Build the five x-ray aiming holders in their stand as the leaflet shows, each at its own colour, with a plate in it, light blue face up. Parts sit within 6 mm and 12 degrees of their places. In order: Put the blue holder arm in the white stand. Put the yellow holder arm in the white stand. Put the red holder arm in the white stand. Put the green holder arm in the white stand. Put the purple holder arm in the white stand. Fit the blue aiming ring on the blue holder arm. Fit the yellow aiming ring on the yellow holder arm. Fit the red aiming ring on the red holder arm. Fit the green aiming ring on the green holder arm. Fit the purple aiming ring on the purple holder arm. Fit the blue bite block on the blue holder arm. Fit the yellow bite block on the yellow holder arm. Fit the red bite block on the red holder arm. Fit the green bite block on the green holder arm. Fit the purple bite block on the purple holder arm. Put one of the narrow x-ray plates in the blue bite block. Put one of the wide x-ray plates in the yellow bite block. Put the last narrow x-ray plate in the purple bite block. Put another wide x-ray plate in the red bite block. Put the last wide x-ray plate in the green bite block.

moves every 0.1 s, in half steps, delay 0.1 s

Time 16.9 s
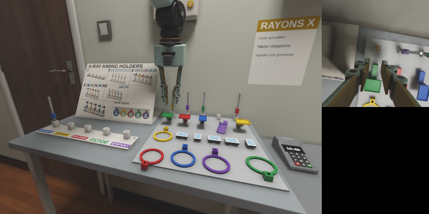C518 R510546418502599512597501474030e460378342

hold
hold
hold
R505510514
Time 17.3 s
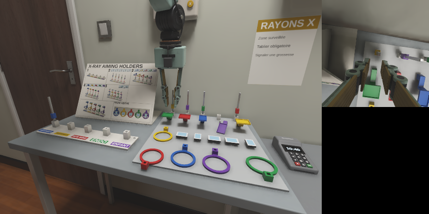C518 R511547419503599513597500474030e460378342

R510518525
R509522531
R508518529
R504514522
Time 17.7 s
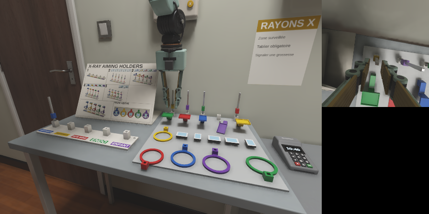C518 R512550424503599513597501474030e462383347

R504510515
R502502506
hold
hold
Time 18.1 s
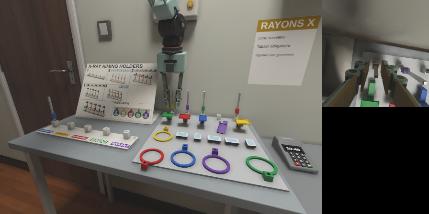C518 R513552427503599513597500474030e462384349

R500500500502500499470
hold
hold
hold
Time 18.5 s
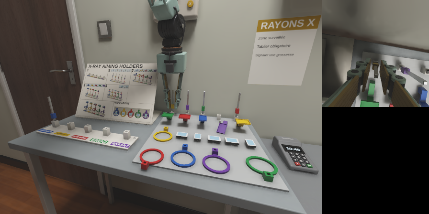C518 R513552427504599514597500474013e462384348

hold
hold
hold
hold
R500480500
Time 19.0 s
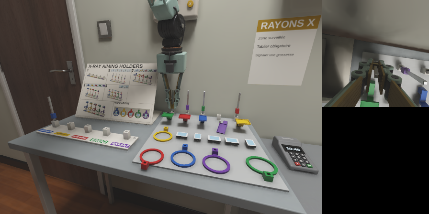C518 R513552427504599514597500474013e462384348

R499460498
R497454490
R492460481
R479458460
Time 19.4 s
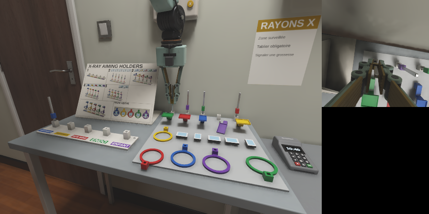C518 R512543425504599514597500474013e459378343

R463450440
R442452431
R426460434497502502500
R411472445
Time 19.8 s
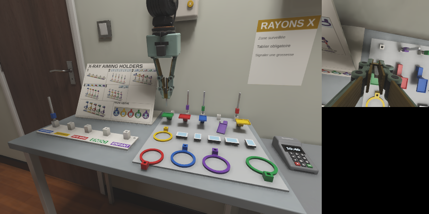C518 R501533411505599516596499473013e449365331

R400484453
R395494465
R391502471
R389506477498502504500
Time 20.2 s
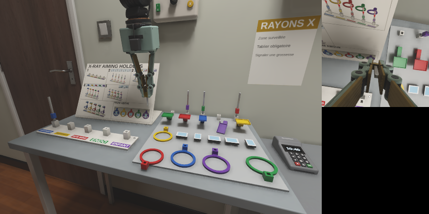C518 R478531403506599515596499473013e435358324

R388508480498502504500
R388510480
R390510482
R388508480498500504500
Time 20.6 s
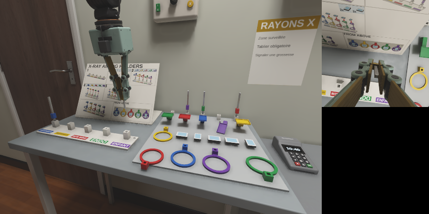C518 R451533398506599514596498471013e423354322

R388508480
R388508480499500506500
R388510480
R388514480499500506500
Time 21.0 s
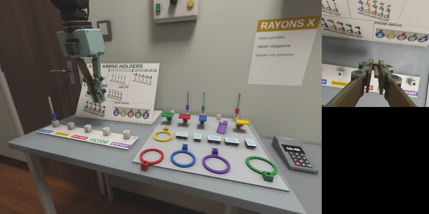C518 R426535394506599515596498471013e410352321

R391516481
R404518484499502506500
R419522484
R446524489
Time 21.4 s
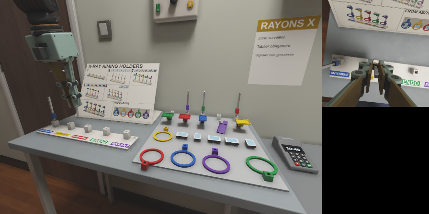C518 R408539390506599515595498469013e400352322

R471524495
R486516498
hold
hold
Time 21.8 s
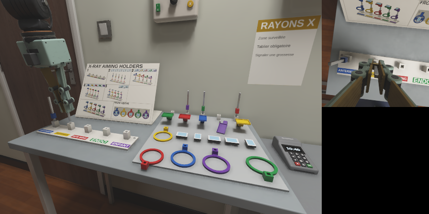C518 R404542390504599514595500469013e399353325

hold
R500508503
R500516503
R500520503500498500500
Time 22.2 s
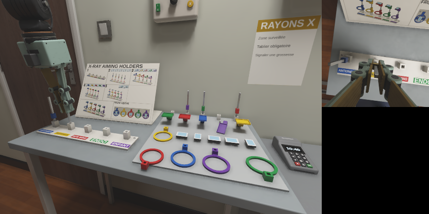C518 R404544390504599514595500470013e399354327

R500520500500496500500
R502526499500492500500
R501530502500488500500
R501526502500490500500
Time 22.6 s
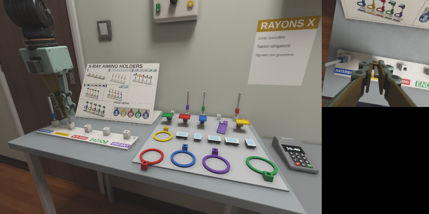C518 R404549390503599514597500475013e400357333

R500516503
R500508500
hold
R501502502
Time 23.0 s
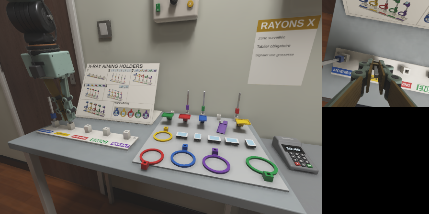C518 R404552390503599514597500477013e400358335

hold
R500502503500500500517
hold
hold
